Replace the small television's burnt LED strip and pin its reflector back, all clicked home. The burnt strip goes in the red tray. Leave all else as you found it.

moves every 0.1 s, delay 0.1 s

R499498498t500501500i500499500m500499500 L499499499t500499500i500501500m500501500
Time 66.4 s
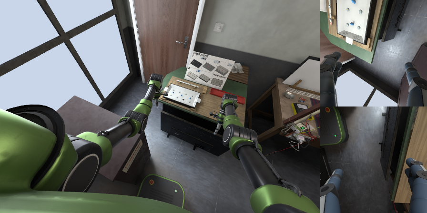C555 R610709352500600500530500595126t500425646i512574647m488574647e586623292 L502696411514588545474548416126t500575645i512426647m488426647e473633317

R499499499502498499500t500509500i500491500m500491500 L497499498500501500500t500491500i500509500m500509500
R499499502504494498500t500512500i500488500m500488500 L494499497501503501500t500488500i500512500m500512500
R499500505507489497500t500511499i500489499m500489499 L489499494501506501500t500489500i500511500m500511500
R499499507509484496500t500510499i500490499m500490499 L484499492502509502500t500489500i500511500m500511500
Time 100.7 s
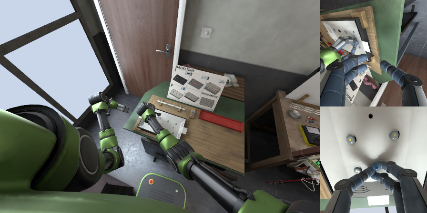C555 R486707365500600500462500407000t500494644i512515647m488501643e526634277 L441687372569572510436555554026t500522645i512479647m488479647e446655278

R500490499
R500488499i500483493
R500484499
R503480499
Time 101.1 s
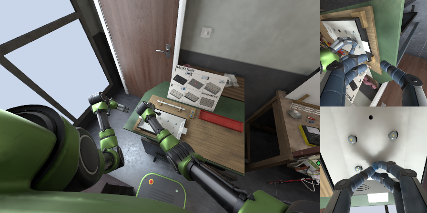C555 R486704365500600500462500407000t500494644i512515647m488501643e526635276 L441687372569572510436554554026t500522645i512479647m488479647e446655279

R518480503
R534480509
R552485514
R564491517t500514493i500482492
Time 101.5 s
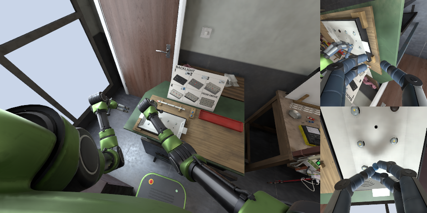C555 R494698367500600500462500407000t500494644i512515647m488501643e531637275 L441687372569572510436555554026t500522645i512479647m488479647e446655279

R570495519
R572498519
R572499520
R572500519
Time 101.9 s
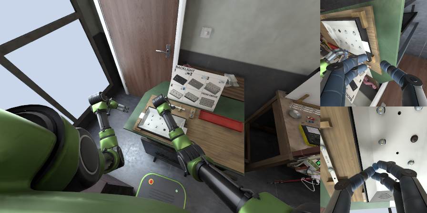C555 R519697374500600500462500407000t500494644i512515647m488501643e540640276 L441687372569572510436554554026t500522645i512479647m488479647e446655279

R572500519
R572499519
R572499520
R572498520
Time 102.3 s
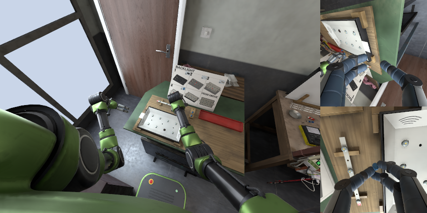C555 R539697380500600500462500407000t500494644i512515647m488501643e549640279 L440687372569572510436555554026t500522645i512479647m488479647e446655279

R573499520
R572499519
R570501518t500513494i500481492
R563504517
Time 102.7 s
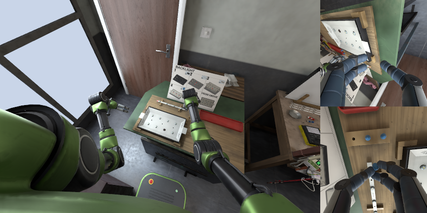C555 R561697387500600500462500407000t500494644i512515647m488501643e558637284 L440687372569572510436554554026t500522645i512479647m488479647e445655279

R547511512
R529517506
R513515502
R505510499
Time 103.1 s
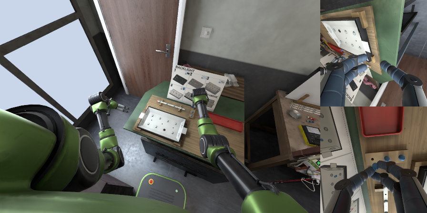C555 R573702390500600500462500407000t500494644i512515647m488501643e562634288 L440687372569572510436554554026t500522645i512479647m488479647e445655279

R502503499
hold
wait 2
R500500499
R500502500
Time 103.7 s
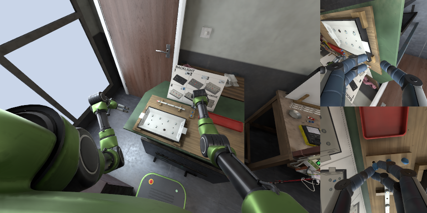C555 R573703390500600500462500407000t500494644i512515647m488501643e563633288 L440687372569572510436554554026t500522645i512479647m488479647e445655279

R500504500
R501505500
R501505500
R501505500
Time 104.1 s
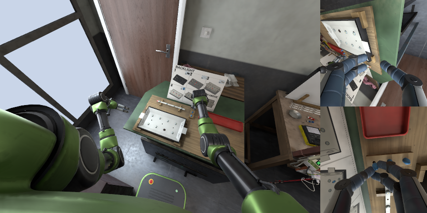C555 R573704391500600500462500407000t500494644i512515647m488501643e563632289 L440687372569572510436554554026t500522645i512479647m488479647e445655279

R501505499
R501506498
R501505498
R501506498
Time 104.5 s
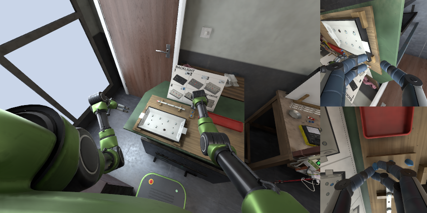C555 R573706391500600500462500407000t500494644i512515647m488501643e563632289 L440687372569572510436554554026t500522645i512479647m488479647e445655279

Rt500513494i500481491
hold
R500501499
hold
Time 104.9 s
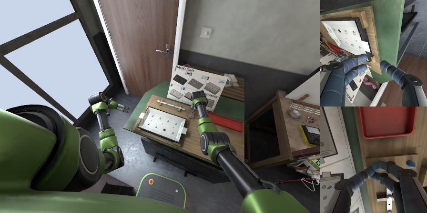C555 R574707391500600500462500407000t500494644i512514646m488501643e563632290 L440687372569572510436554554026t500522645i512479647m488479647e445655279

hold
hold
Rt500510496i500486494m500495498
R501499498t500503498i500495498m500498499
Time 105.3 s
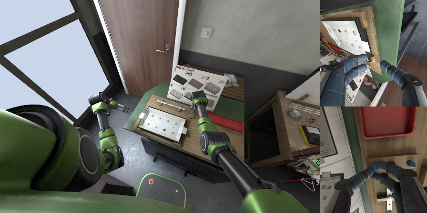C555 R573708391500600500462500407000t500494644i512514646m488501643e563631290 L440687372569572510436554554026t500522645i512479647m488479647e445655279

Rt500499500i500501500m500501500
Rt500498500i500502500m500502500
Rt500497500i500503500m500504500
R500498498t500496500i500504500m500505500
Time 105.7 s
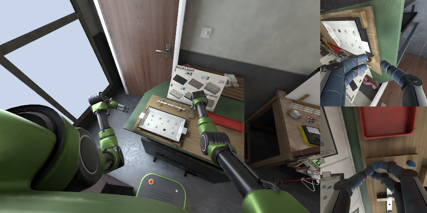C555 R574707391500600500462500407001t500491645i512517646m488502643e563632290 L440687372569572510436554554026t500522645i512479647m488479647e445655279

R500490498t500487500i500510500m500514502 L503500499499500501500
R500480498500501501500i500510500m500514502 L505501499498500501500
R498475493500505502500i500504500m500512502 L508503499496500502500
R497477487500511504500t500497501i500498501 L510504499495500502500
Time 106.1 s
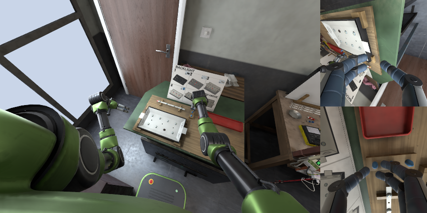C555 R573703390499600500461500408025t500479645i512526646m488516645e563633288 L441688372568573508435555553026t500522645i512479647m488479647e446655279

R494483481500516506500i500495500m500504501 L513505500494500502500
R493488477499520507500 L515506500493500503500
R492491475499522508500i500497500 L516507500492500503500
R492493474499524508500 L517507500492500504500
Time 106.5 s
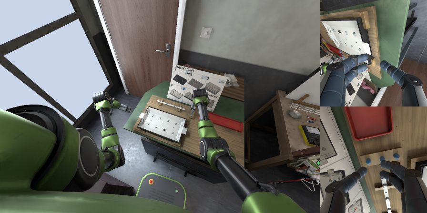C555 R571699385494600501447497415026t500478646i512522646m488520646e562638282 L445689372567575504434557549026t500522645i512479647m488479647e446655281

R492494474499524508500 L517507501492500503500
R492494474499524509500 L517507501492500503500
R491495473499523509500 L517507500492500503500
R491495473499523509500 L517507500492501504500
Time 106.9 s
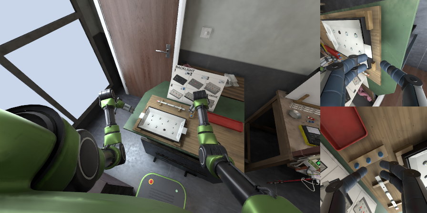C555 R568697377485599503427491432025t500478646i512520647m488520646e561643276 L450692373564577497432559544026t500522645i512479647m488479647e448654284

R491496472498523509500 L517507500492501504500
R491496472498523510500 L517507501492500504500
R491497471497523510500 L518508500491500503500
R490498471497523510500 L517508500491500503500
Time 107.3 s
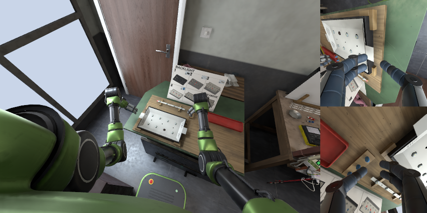C555 R565696369476597507414482453025t500478646i512520647m488520646e561647270 L455695373561579489430559539026t500522645i512479647m488479647e449653288

R490500471496522511500 L517507500492500503500
R490500471496522511500 L515507500493500503500
R491502470496522512500 L514507500494500503500
R490503469495521512500 L511508500495500502500
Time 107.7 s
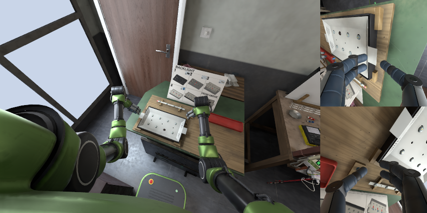C555 R561696359466593511407469479025t500478646i512520647m488520646e561650263 L460698373558579482428561533026t500522645i512479647m488479647e450651292

R490504469495521513500 L509507500496500502500
R490505469494520514500 L507507499496500502500
R490505469494520514500 L505507499
R490506468494520514500 L504507499
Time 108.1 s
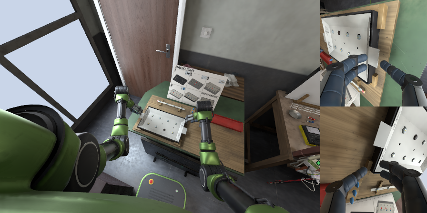C555 R557697350455588515411455502025t500478646i512520647m488520646e562653256 L463700373556580478426560530026t500522645i512479647m488479647e451651294

R490507468494520514500 L503507499
R490507469495519514500 L502507499
R491509473495516512500 L501508499500500500500
R493512479496513509500 L500508499
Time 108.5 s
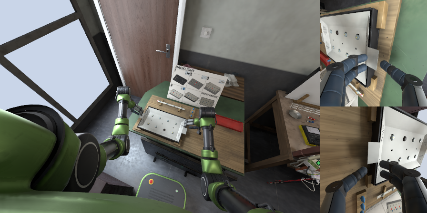C555 R554699341448583520420444521025t500478646i512520647m488520646e562655247 L464703373556580477426560530026t500522645i512479647m488479647e452651294

R495516486497508506500 L500507499
R498518492 L500506499
R499514496
hold
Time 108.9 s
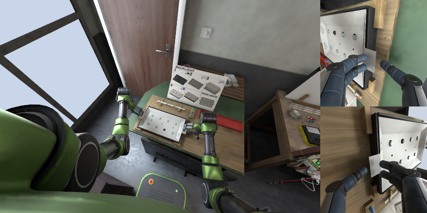C555 R552705337444580522426440530025t500478646i512520647m488520646e562656244 L464705373556580477426561530026t500522645i512479647m488479647e452650294

L500500499
hold
hold
hold
R496499500501501500500 L505499497
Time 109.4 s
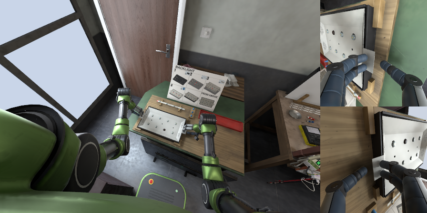C555 R552705337444580522426440530025t500478646i512520647m488520646e562656244 L463706373556580477426560530026t500522645i512479647m488479647e451651294

R491499502 L510499495
R487499503 L513499493500501500500
R487500504t500505500i500496500m500497500 L514499493t500497500i500504500m500504500
R489500503t500506500i500495500m500496500 L511499495t500496500i500505500m500505500
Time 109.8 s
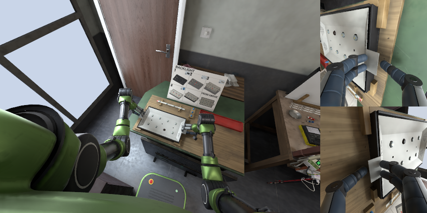C555 R549705338444580523426439530024t500479646i512520647m488520646e561656244 L467705372556580477426560531025t500522645i512480647m488480647e453651293

R493499502t500506500i500495500m500496500 L508499496t500496500i500505500m500505500
Ri500496500m500496500 Lt500496500i500505500m500505500
Rt500502499i500499499m500499500 Lt500498500i500501500m500501500
Rt500505497i500497498m500498499 Lt500498499i500502499m500502499
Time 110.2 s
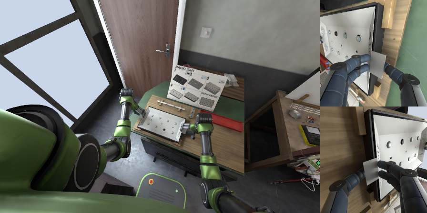C555 R547705339444580523426439530015t500483646i512516647m488516646e561656245 L468705371556580477426560531015t500517645i512485647m488485647e453651292

Lt500496498i500503498m500503498
R500500499t500506498i500496499m500497499
Rt500504499 Lt500496499i500503499m500503499
hold
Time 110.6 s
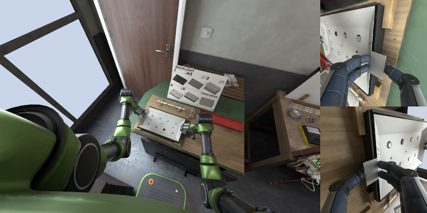C555 R547705339444579524427439530013t500485645i512515646m488516646e561656245 L469705371556580477427561531013t500516644i512486646m488486646e453651292

hold
hold
R500495499 L500495499i500503499
R500489499 L500489499
R501480498 L501480499
